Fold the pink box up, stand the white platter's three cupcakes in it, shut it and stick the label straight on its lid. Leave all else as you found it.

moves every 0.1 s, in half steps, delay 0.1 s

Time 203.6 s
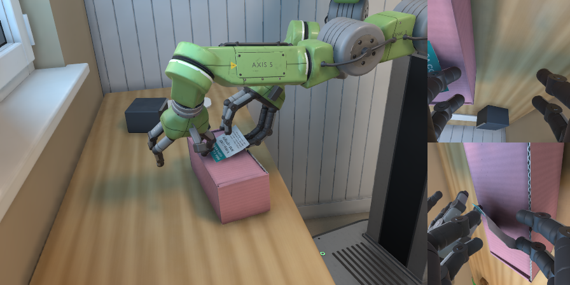C527 R509600447439573470574566509039t518472647i518528646m482528647r482472647e584585526 L477604439479586546407498462085t518550646i518449646m482450646r482550646e564551434

hold
hold
hold
hold
hold
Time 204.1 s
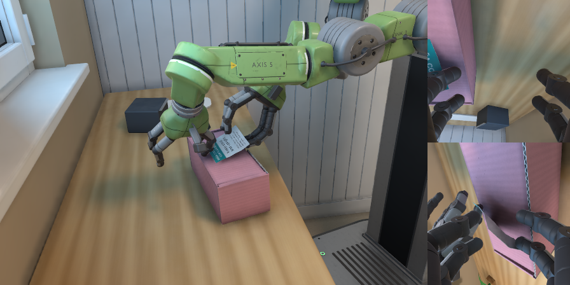C527 R510600447438572469575566505039t518472647i518528646m482528647r482472647e585586527 L477604439479586546407498462085t518550646i518449646m482450646r482550646e564551434

Li500508502
Rm500500499
R502500500
hold
Rm500501500
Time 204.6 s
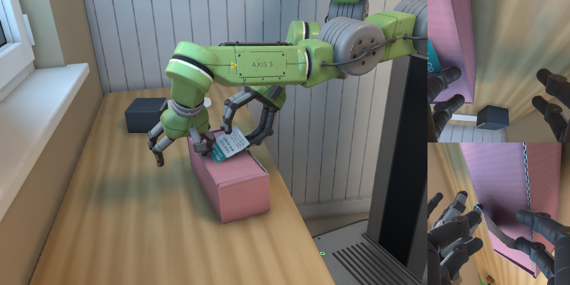C527 R510600446438572469575566505039t518472647i518528646m482528646r482472647e585586527 L477604439479586546407498462086t518551646i518449647m482450646r482550646e564551434

hold
L502508502i500508501
L502500502
R500498502498502498500 L502492502498502502500
R498498502493504495500 L502484500490506498500i500506500
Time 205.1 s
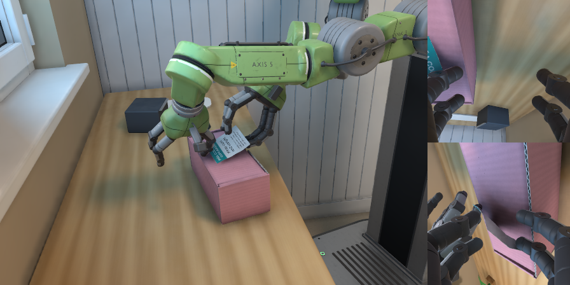C527 R510600446438572469575566505039t518472647i518528646m482528646r482472647e585586527 L478604439479587546407498462082t518551646i518453648m482450646r482550646e564551434

R499498504489506492500 L502480498478510491500i500500499
R499498504485508492500m500500501 L506480499472508488500i500495499
R499498506485510492500 L508486501472506486500i500493499
R499498504484510490500 L512490500471504484500
R496498503484510490500 L512492500471504482500
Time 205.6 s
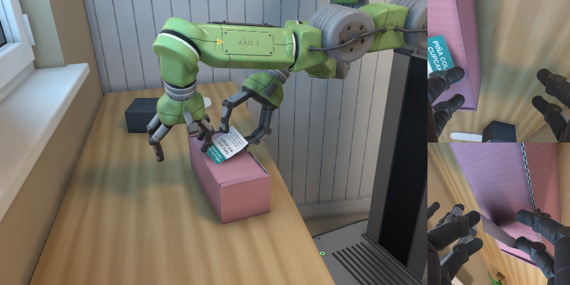C527 R509600447441573465579560492039t518472647i518528646m482529647r482472647e584586528 L479601438490595529405500469083t518551646i518452647m482450646r482550646e560545438

R496500503486510490500 L512496500471502484500
R497500505486510490500 L512496502474502486500
R497500505486508490500 L510496502482502491500
R499500504487508492500m500500499 L506496501491500495500
R500500502491506495500 L504500501
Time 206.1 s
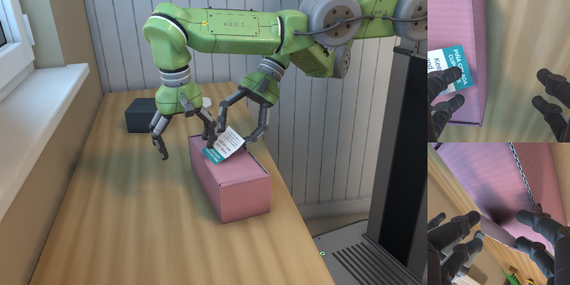C527 R508600448445573460583551478039t518472647i518528646m482528647r482472647e584586529 L481600437502600509405505470085t518551646i518450647m482450646r482550646e556539444

hold
R502498500
hold
hold
hold
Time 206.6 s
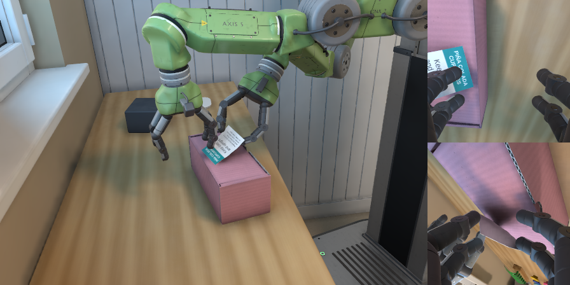C527 R508600448445573459583549475039t518472647i518528646m482528646r482472647e584586530 L481600437503600508405505470085t518551646i518450647m482450646r482550646e556539445

hold
R504498501
Rm500499501
hold
hold
hold
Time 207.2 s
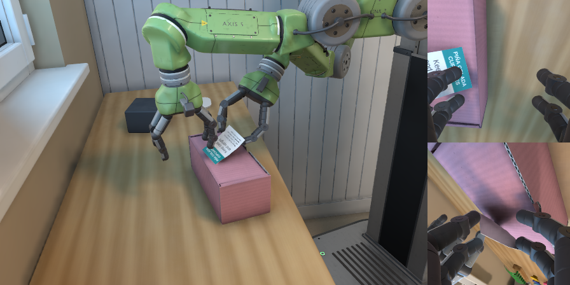C527 R508600448445573459583549475039t518472647i518528646m482528647r482472647e584586530 L481600437503600508405505470085t518551646i518450647m482450646r482550646e556539445

R502498502492506499500
R502500502485514496500
R502500502483516494500m500500499
R504500501483516496500m500501499
R505500503481516497500
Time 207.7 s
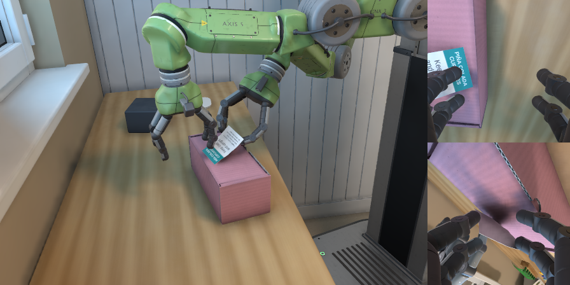C527 R508600448444571458582545465039t518472647i518528646m482527647r482472647e585587531 L481600437503600508405505470085t518551646i518450647m482450646r482550646e556539445

R505500503481518497500
R502498502481518497500
R504500501483516496500
hold
R502498500496502499500
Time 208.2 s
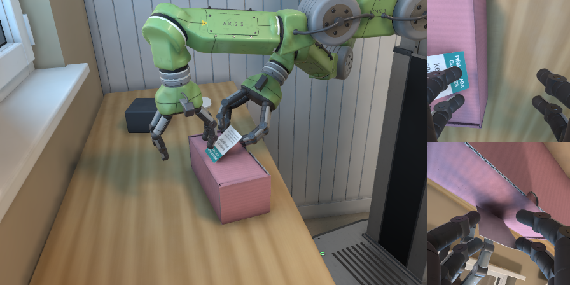C527 R508600448439566456577535447039t518472647i518528646m482528646r482472647e588588534 L481600437503600508405505470085t518551646i518450647m482450646r482550646e556539445

hold
R500498502500500500500
R502498502m500500501
hold
hold
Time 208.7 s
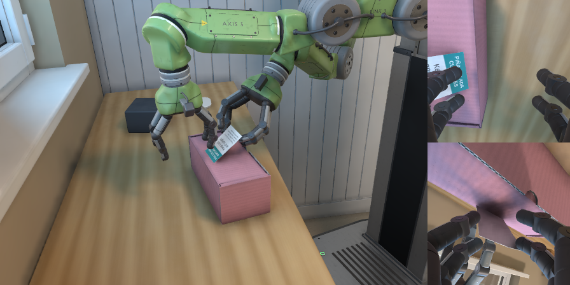C527 R508600448439566455577534445039t518472647i518528646m482528646r482472647e588588535 L481600437503600508405505470085t518551646i518450647m482450646r482550646e556539445

hold
L512508496493500497500
L517518493487500494500
R500502500 L514522498
R496504501m500499499 L508520501
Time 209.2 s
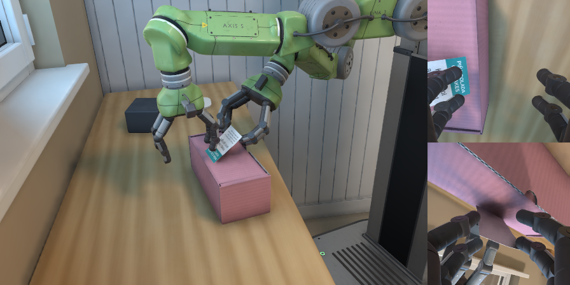C527 R508600448439566455577534445039t518472647i518528646m482528647r482472647e588588535 L482602436505600504405506469085t518551646i518450647m482450646r482550646e556540445

R496504501 L504520499
R496504499 L504520499
R496506499 L504516499
L504514501
R500502502 L504512501
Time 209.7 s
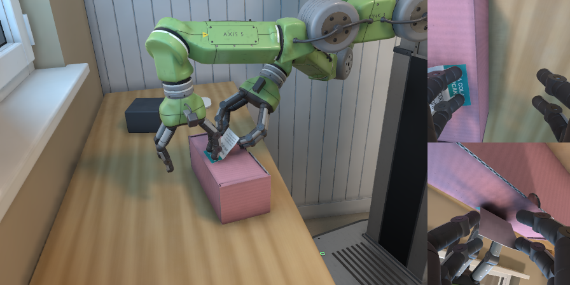C527 R507602448439566455577534445039t518472647i518528646m482527646r482472647e587589534 L483608436506600503405506469085t518551646i518450646m482450646r482550646e556542446

Rm500501500 L504514501
hold
R500500500 Lm500500501
Li500502501
hold
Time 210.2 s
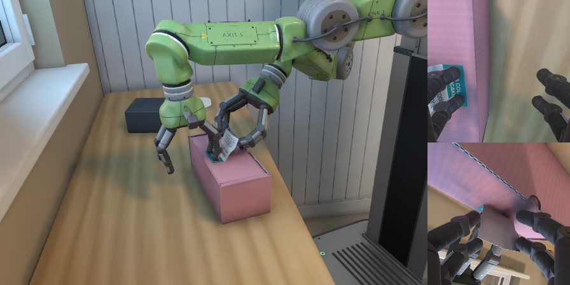C527 R507602448439565455577534445039t518472647i518528646m482528646r482472647e587589534 L483608436506600503405507469086t518551646i518448646m482450646r482550646e555541446

hold
Lm500500501
Rm500500501
Li500503501
L502514502
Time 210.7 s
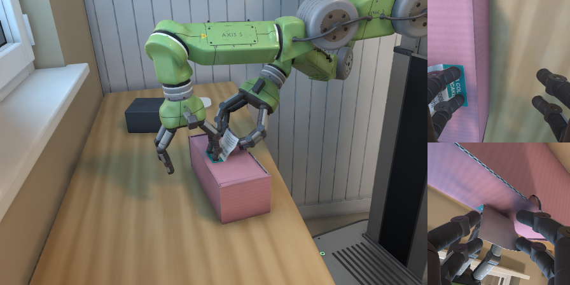C527 R507602448439565455577534445039t518472647i518528646m482528646r482472647e587589534 L483608436506600503405507469086t518550646i518449646m482450646r482550646e555541446

Rm500499500 L502516502
R502498502 L504518501
R507498503
R510496502 Lm500499501
R512494502 L502518502
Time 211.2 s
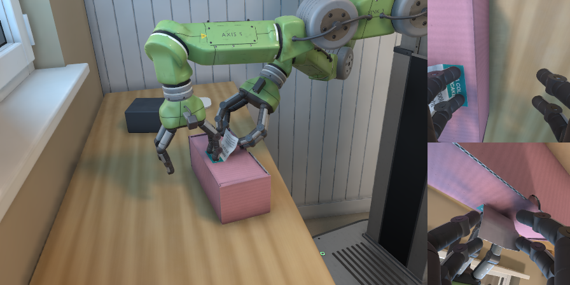C527 R507602448439566455577534445039t518472647i518528646m482528647r482472647e587589535 L483608436507600503405507469086t518550646i518449646m482450646r482550646e555541446

R515492504
R515494504 Li500504501
R513496504
R513496504
R510496502
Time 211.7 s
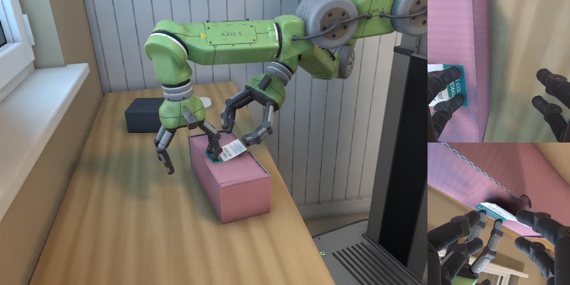C527 R511600449439565455577534445039t518472647i518528646m482527647r482472647e589589536 L483608436507600503405508469086t518550646i518449646m482450646r482550646e555540445

Li500504501
hold
Li500505502
Lm500498501
hold
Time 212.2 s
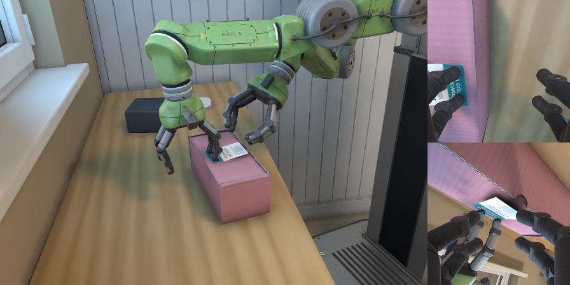C527 R512600449439565455577534445039t518472647i518528646m482527647r482472647e590589537 L483608436507600503405508469086t518550646i518449646m482450647r482550646e555540445

hold
R500500500
Li500505501
hold
hold
